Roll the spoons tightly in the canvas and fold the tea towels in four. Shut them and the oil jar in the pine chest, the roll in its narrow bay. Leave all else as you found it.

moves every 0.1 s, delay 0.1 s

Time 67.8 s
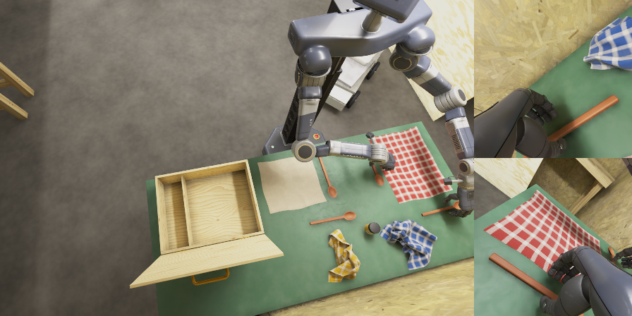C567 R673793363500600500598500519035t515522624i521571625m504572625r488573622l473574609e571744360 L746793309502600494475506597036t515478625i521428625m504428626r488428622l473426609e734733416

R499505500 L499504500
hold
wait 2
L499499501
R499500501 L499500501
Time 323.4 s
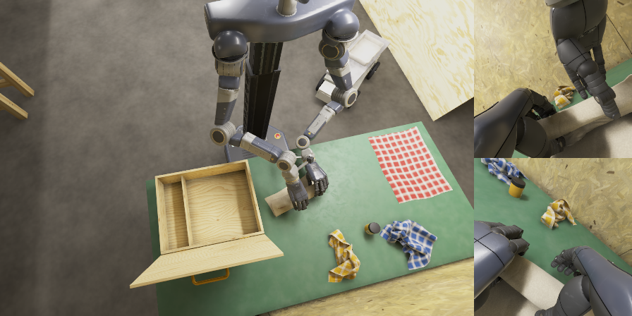C567 R574791320510599499543495410075t515502625i521592626m504592625r487592622l473591609e486747380 L593794327515572432470568567029t515475624i521431625m504431625r487437622l472434609e629752435

hold
hold
hold
R500501500501500500500e500497496
R500504500e500496495
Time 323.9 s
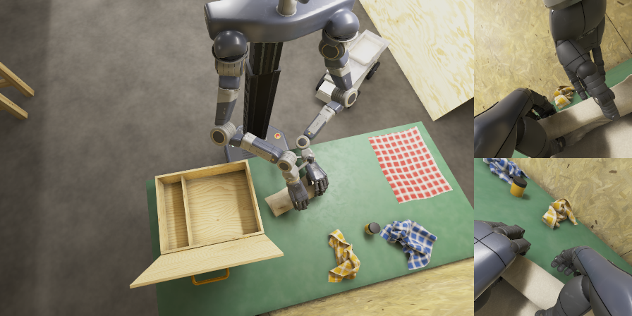C567 R574791320510599499544495410075t515502625i521592626m504592625r487592622l473591609e486747380 L593794327515572432470568567029t515475624i521431625m504431625r487437622l472434609e629752435

R500506499501500500500
R500508499502500500500
R500509499503500500500
R500508499502500500500
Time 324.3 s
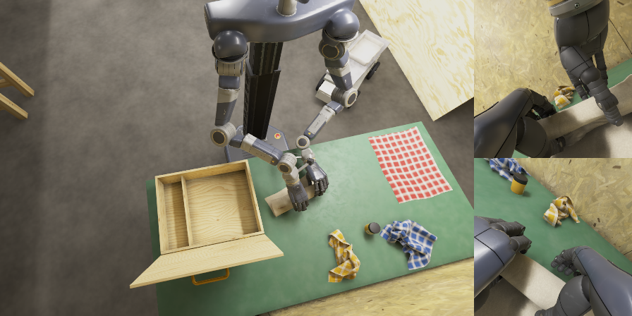C567 R574794320510599502544498410075t515502625i521592626m504592625r487592622l473591609e487745379 L593794327515572432470568567029t515475624i521431625m504431625r487437622l472434609e629752435

R500506499501500500500
R500504500501500500500
hold
R500500501
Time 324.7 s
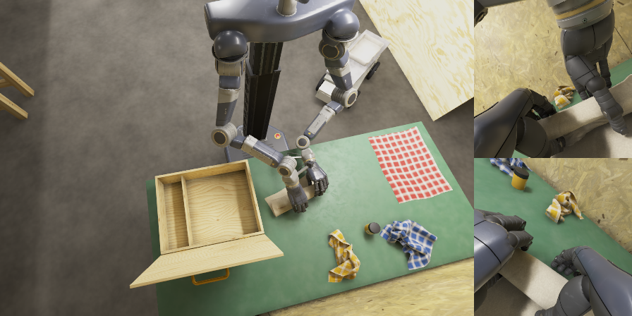C567 R574797319510599504544500410075t515502625i521592626m504592625r487592622l473591609e488745378 L593794327515572432470568567029t515475624i521431625m504431625r487437622l472434609e629752435

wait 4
R499500501
hold
hold
hold
Rt500501500m500499500r500499500l499502499
Rt500506500i500498500m500498500
Rt500501500i499500500m500499500
Rt500506500i500497500m500498500r500495500l500501500
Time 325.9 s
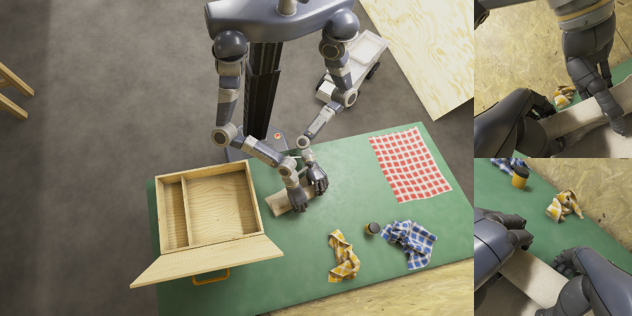C567 R574797319510599504544500410071t515505625i521591626m504591625r487592622l473589609e488745378 L593794327515572432470568567029t515475624i521431625m504431625r487437622l472434609e629752435

Rt500499500i500501500m500499500l499500500
R500499501t500504500i500498500m500498500r500496500l500499500
Rt500499500i500498500r500501500l500501500
Rt500503500i500498500r500498500l500498500
Rt500501500i500498500m500497500r500499500l500499500
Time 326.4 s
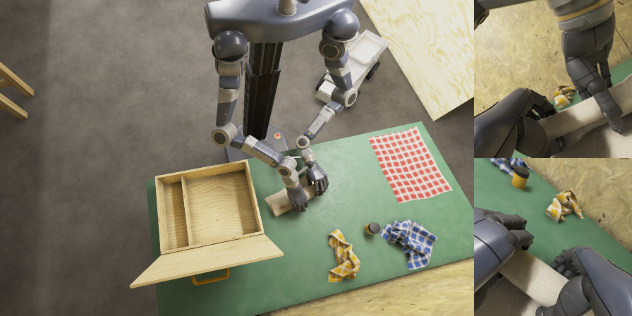C567 R574797319510599505544500410067t515507625i521589626m504589625r487588622l473590609e488745378 L593794327515572432470568567029t515475624i521431625m504431625r487437622l472434609e629752435

Ri500500499m500499500r500497500l500497500
Rt500507500i500497500m500497500r500497500l500498500
Rt500500499i501500500m500499500r500498500
Rt500505500i500497501m500498500r500497500l500498500
Rt500499500i500497500m500497500r501500500l500501500
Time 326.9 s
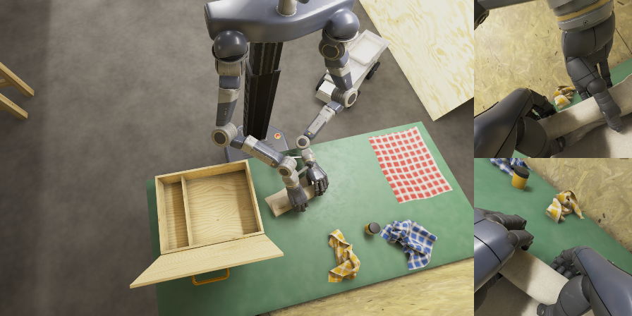C567 R574797319510599504544500410061t515510624i521587626m504586625r487584622l473585609e488745378 L593794327515572432470568567029t515475624i521431625m504431625r487437622l472434609e629752435

Rt500502500i500496500m500495500r500498500l500498500
Ri500497500
Rt500502500i500499500m500499500r500496500l500496500
Rt500507500i500497500m500499500r500496500l500496500
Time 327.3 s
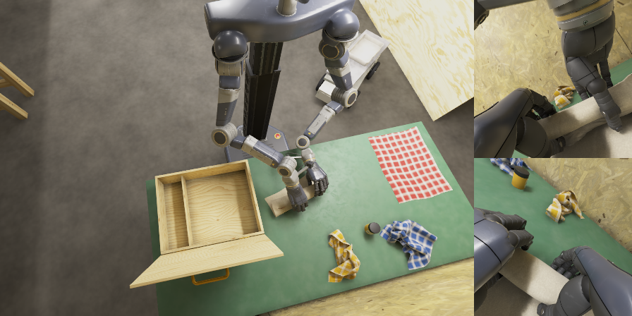C567 R574797319510599504544500410055t515512624i521583626m504582625r487582622l473583609e488745378 L593794327515572432470568567029t515475624i521431625m504431625r487437622l472434609e629752435

Rt500501500i500500499r500496500
Rt500504500i500497500m500498500r500497500l500497500
Rt501509499i500494500m500495500r500497500l500497500
Rt501514498i500492500m500495499
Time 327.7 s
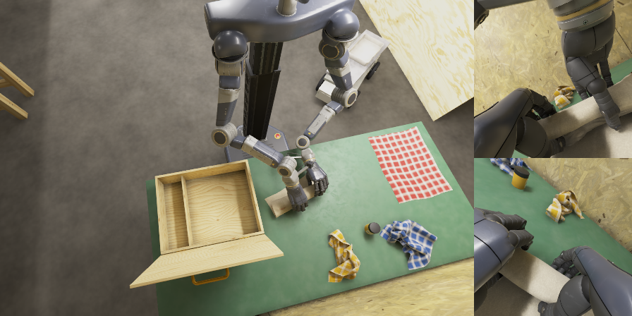C567 R574797319510599504544500410050t515515624i521581625m504581625r488577622l472579609e488745378 L593794327515572432470568567029t515475624i521431625m504431625r487437622l472434609e629752435

Rt501514498i500492499m500494499r500497500l500497500
Rt500510498i500494499m500494499r500495500l500495500
Rt500508499i500494499m500494500r500494500l500494500
Rt500503500r500494500l500495500
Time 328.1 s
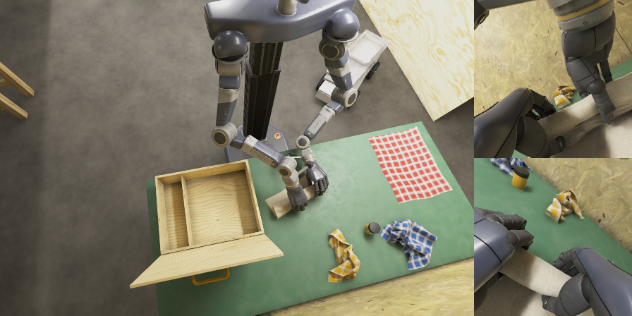C567 R574797319510599504544500410028t516529622i521573625m504573624r488573622l472574609e488745378 L593794327515572432470568567029t515475624i521431625m504431625r487437622l472434609e629752435

Rt501505499i500495499m500496500r500495500l500496500
Rt500503500i500496500m500497500r500495500l500496500
R500499501t500506499i500495500m500497500
Rt500507499i500494500m500497500
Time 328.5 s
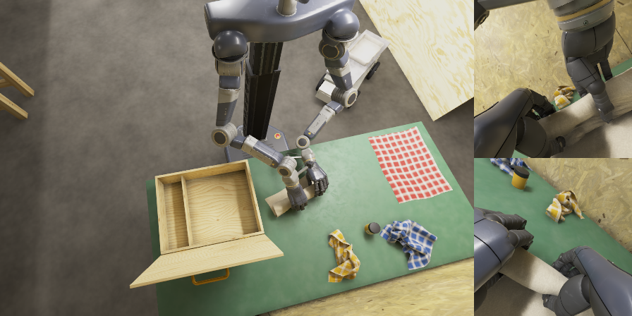C567 R574797319510599504544500410023t516531623i521569625m504569625r487569622l472569609e488745378 L593794327515572433470568567030t515475624i521431625m504431625r487436622l472434609e629752435

Rm500496500r500496499l500498500
Rt500504499i500496499r500495499l500497500
Rt500502500r500495499l500497500
Rt500501500i500498499l500497500
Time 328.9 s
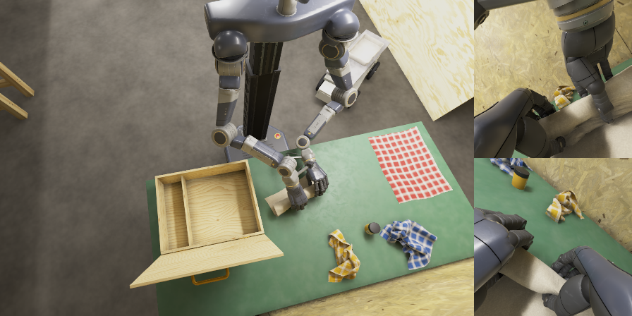C567 R574797319510599504544500410022t515530623i521568625m504567625r487567622l472567609e488745378 L593794327515572433470568567030t515475624i521431625m504431625r487436622l472434609e629752435

Rt500501500i500499500m500499500
Rt500501500r500497500
Rt500500501
hold
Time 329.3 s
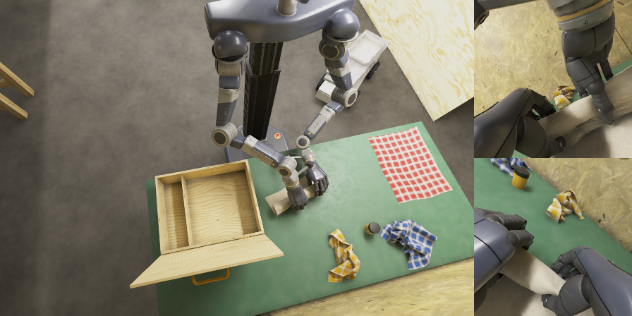C567 R574797319510599504544500410023t515528624i521567625m504566625r487565622l472565609e488745378 L593794327515572432470568567030t515475624i521431625m504431625r487436622l472434609e629752435

Rt500501500r501497499l500499500
Rr501496499 Lm500501500
Rm500499500
Rl500499500
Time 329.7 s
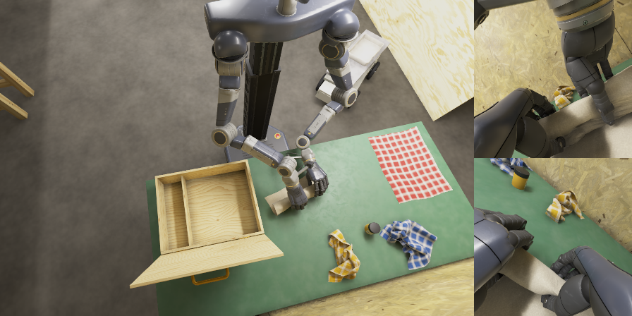C567 R574797319510599504544500410024t515528624i521567625m504566625r488564622l472564609e488745378 L593794327515572433470568567030t515475624i521431625m504430625r487436622l472434609e629752435

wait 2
L499499501
L499497502501500501500t501500500i499500500m501500500r500498500l500498500
L499496503t500503500i500497500m500497500r500492500l500492500
L499496503501501500500t500504500i500496500r500491500l501491500
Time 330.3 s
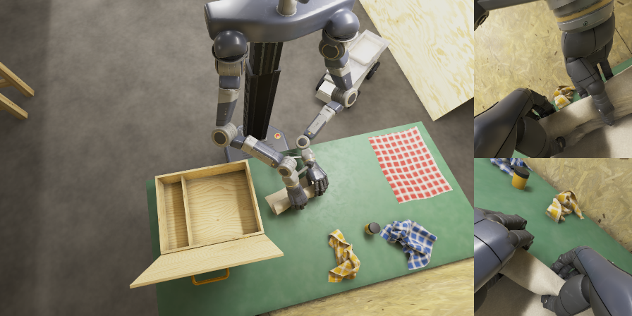C567 R574797319510599504544500410023t515527624i521567625m504565625r488564622l472564609e488745378 L593793328514573433470568567030t515476624i521431625m504430625r487436622l472434610e629752435

L498497503t500508500i500492500m500492500r500488500l501488500
L499497503501500500500t500503500i500497500m500497500r500495500l500495500
Rt500501500 L499496502t500507500i500493500m500493500r500492500l500493500
L499496503501500501500t500503500i500498500m500498500r500497500l500497500
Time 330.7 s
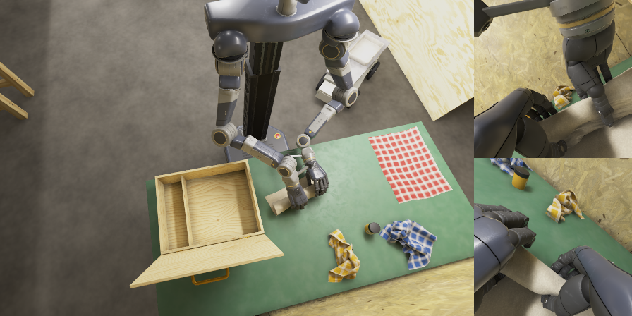C567 R574797319510599505544500410023t515528624i521567625m504565625r488562622l472563609e488745378 L592792329514574434470566569043t515482624i521424625m504424625r487424622l472422610e630752436

L498496505502500501500t500506500i500494500m500495500r500494500l500494499
L497495508503499500500t500503500i500498500m500498500r500498500l500497499
L496495509503499500500t500504500i500496500m500496500r500496500l500496500
L496496509503499500500t500503500i500497500m500497500
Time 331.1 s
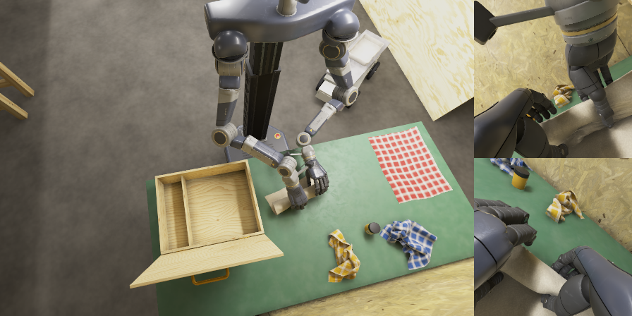C567 R574797319510599505544500410023t515527624i521567625m504565625r488562622l472563609e488745378 L592791330513576436469564570053t515487625i521419625m504419625r487419622l472417609e630752437

L497496509503499500500t500504500i500496500m500496500r500496500l500497500
L496496509503500500500i500497500m500497500l500498500
L496495509503500500500t500503500i500497500m500497500r500497500l501499500
L496495509503499500500t500504500i500497500m500496500r500496500l500497500
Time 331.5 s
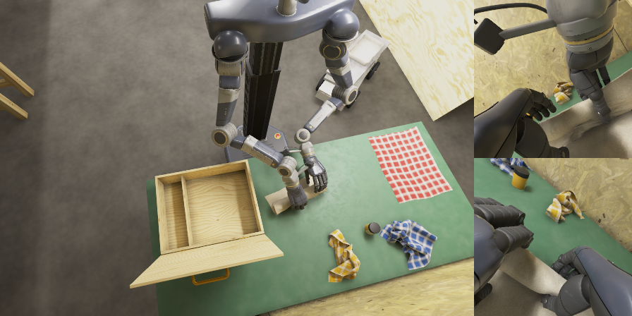C567 R574797319510599505544500410023t515527624i521567625m504565625r488562622l472563609e488745378 L590789334514579441468560573061t515491625i521415625m504415625r487415622l472412609e630752439

L494496512504499501500m500497500
L493497515504499501500t500503500i500497500m500497500r501497500l500497499
L492498517505499500500
L492497517505499500500t500502500i500497500m500498500r500498500l500497499
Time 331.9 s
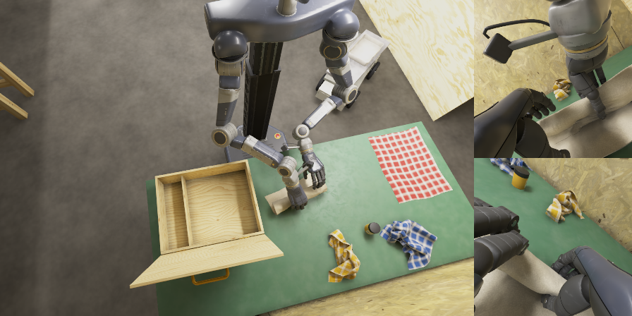C567 R574797319510599505544500410023t515527624i521567625m504565625r488562622l472563609e488745378 L588788339514582445467556576068t515494625i521412626m504412625r487411622l472410609e630752441

L492497516505499501500m500498500
L492497516505499501500t500503500i500498500m500497500r500497500l500498499
L492497516505499500500
L492498516504499500500
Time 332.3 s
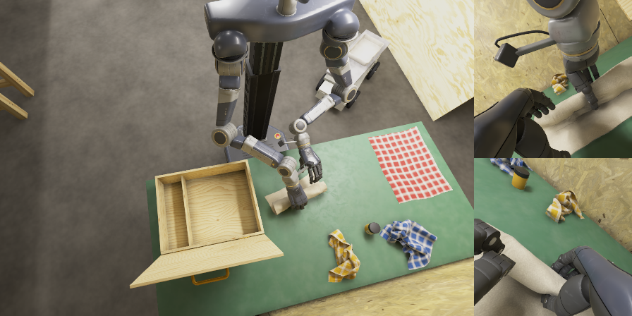C567 R574797319510599505544500410023t515527624i521567625m504565625r488562622l472563609e488745378 L584787347514587452465549580073t514497625i521409626m504409625r487408622l473408608e630753442

L495498510
L498499504501500500500
hold
R500499500
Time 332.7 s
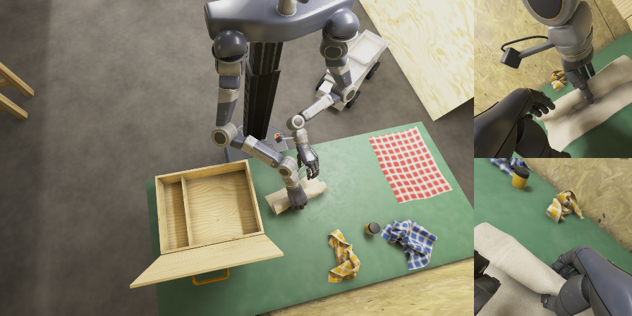C567 R574797319510599505544500410023t515527624i521567625m504565625r488562622l472563609e488745378 L582787350514588455464547581075t514498625i521409626m504408625r488407622l473410609e629753442

Lt501500500i500499500
Lt517492501i500490498m500496500
Lt545467494i502474492m500485500r499490499l498496499
Lt556441478i503465485m500464495r498476495l495487494
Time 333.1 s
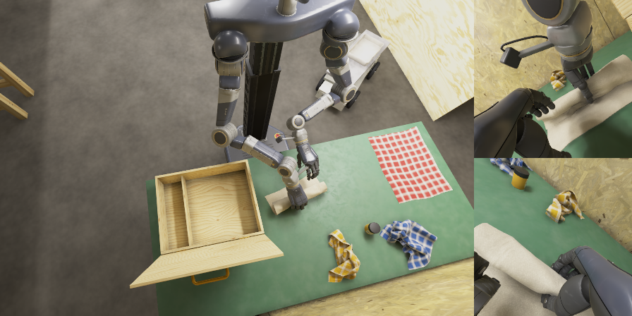C567 R574797319510599505544500410023t515527624i521567625m504565625r488562622l472563609e488745378 L582787350514588455465547581075t518497625i521406625m504407625r488407622l473410609e629753442

Lt538424460i504463478m501447480r496457482l490476486
Lt499427455i503475482m501457478r496463482l489471478
Lt484453469i502487489r497478486l492480484
Lt483478486i501493492m500492492r498490491l496489489
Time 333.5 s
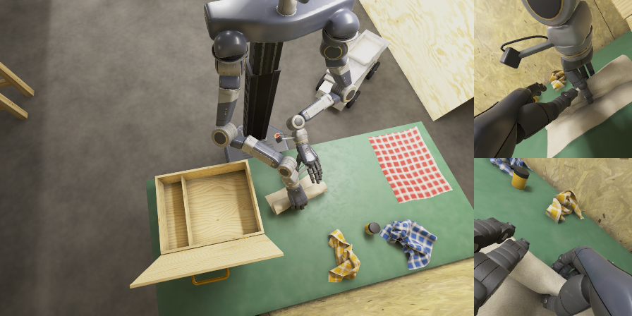C567 R574797319510599505544500410023t515527624i521567625m504565625r488562622l472563609e488745378 L582786350514588455465547581046t575419589i525364604m504355610r484367608l465389598e629753442

Lt490493496i501496495r499494493l498497496
Ll499500499
L498503503501500500500l499499498
L496507505502500500500l499498497
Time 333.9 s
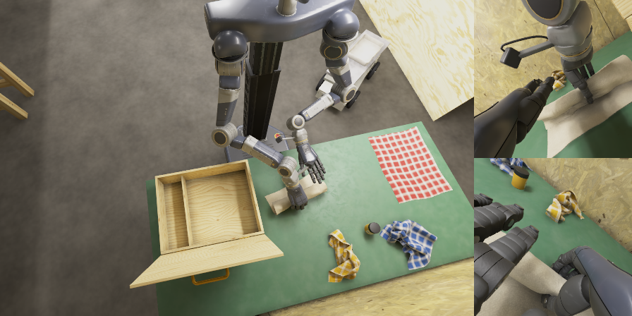C567 R574797319510599505544500410023t515527624i521567625m504565625r488562622l472563609e488745378 L582787350514588455465547581030t556397575i527357597m504347602r482356598l461380588e629753442

L494511507502500500500
L494514509503500499500l500499499
L493515510504500499500
L492516509504501500500
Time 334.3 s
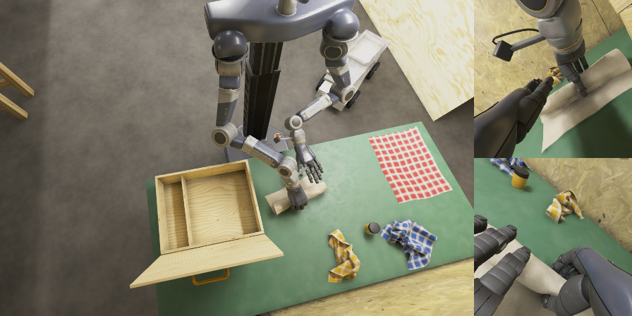C567 R574797319510599505544500410023t515527624i521567625m504565625r488562622l472563609e488745378 L580791353514590458465544582030t555397575i527357597m504347602r482355597l460377585e628754442

L491515508504501500500
L489513507504500500500
L488512505504500500500
L486511504503500500500
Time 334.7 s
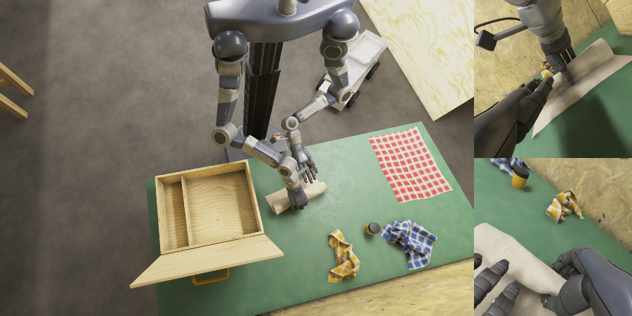C567 R574797319510599505544500410023t515527624i521567625m504565625r488562622l472563609e488745378 L576798356514592464465539585030t555397575i527357597m504347602r482355597l460377585e625755443

L484510502503500500500
L483510501504500500500
L483510500504501500500
L484509499503501500500
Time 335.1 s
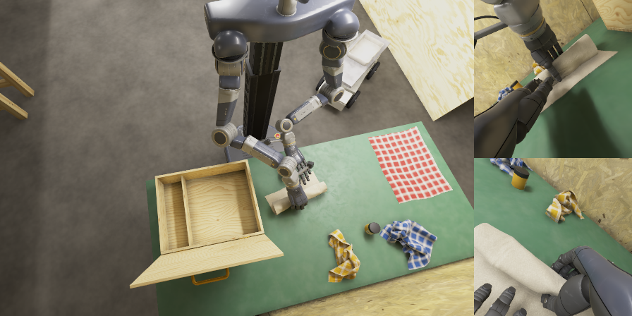C567 R574797319510599505544500410023t515527624i521567625m504565625r488562622l472563609e488745378 L569804357514594470465533588030t555397575i527357597m504347602r482355597l460377585e613759446

L484510498502500500500
L485511497
L488509498
L492506498
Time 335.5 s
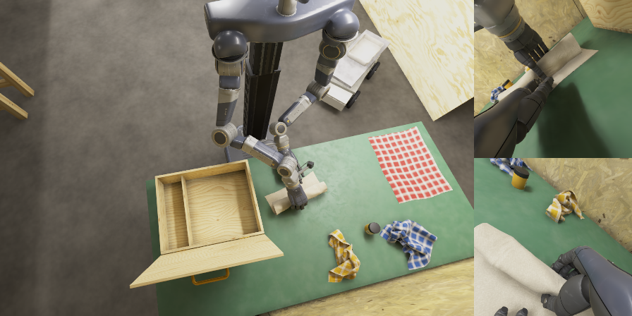C567 R574797319510599505544500410023t515527624i521567625m504565625r488562622l472563609e488745378 L563808356514595473466531589030t555397575i527357597m504347602r482355597l460377585e600760452

R500499501500500501500 L497503499
hold
hold
hold
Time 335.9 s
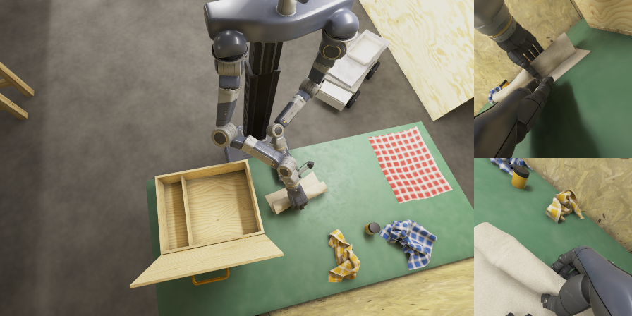C567 R574797319509599505544500410023t515527624i521567625m504565625r488562622l472563609e488745378 L561810355514595472466531589030t555397575i527357597m504347602r482355597l460377585e594760455

hold
L499500501
L500502501
L500503502
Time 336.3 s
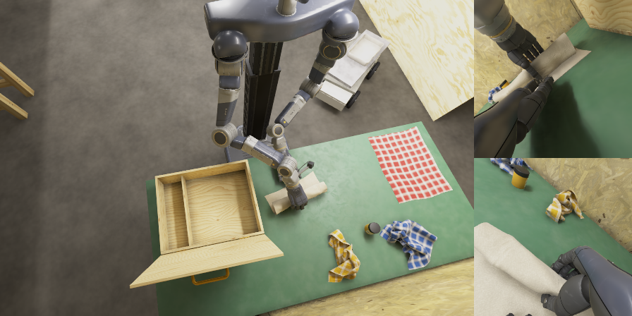C567 R574797319509599505544500410023t515527624i521567625m504565625r488562622l472563609e488745378 L560810355514595472466531589030t555397575i527357597m504347602r482355597l460377585e593760455

L500503502
L500503502
L500503502
L500503502
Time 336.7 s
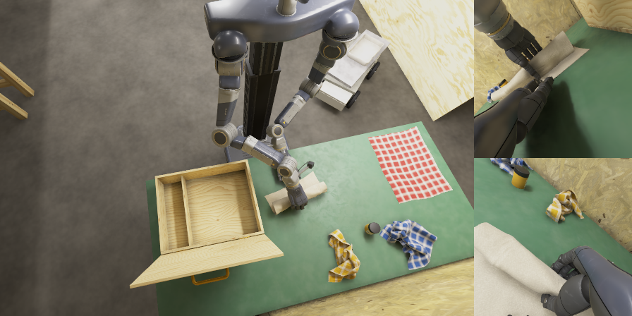C567 R574797319509599505544500410023t515527624i521567625m504565625r488562622l472563609e488745378 L560811355514595472466531589030t555397575i527357597m504347602r482355597l460377585e594760455

hold
hold
L501500501
hold
hold
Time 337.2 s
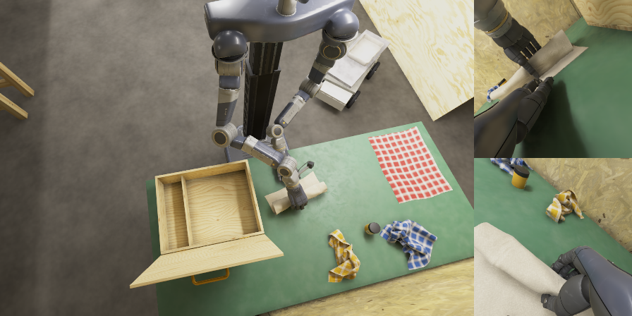C567 R574797319509599505544500410023t515527624i521567625m504565625r488562622l472563609e488745378 L560812356514595472466531589030t555397575i527357597m504346602r482355597l460377585e594760455

hold
L500501501
L500502501
L500502502m500501501
L500502502i500500501
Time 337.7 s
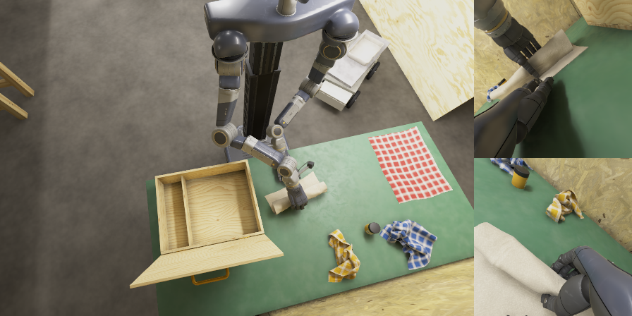C567 R574797319509599505544500410023t515527624i521567625m504565625r488562622l472563609e488745378 L560813356514595472466532589031t555397575i527356596m504345601r482355597l460377585e593760455

Lm500502502
L500502501
Lm500503503
L500502502i500502502m500504504
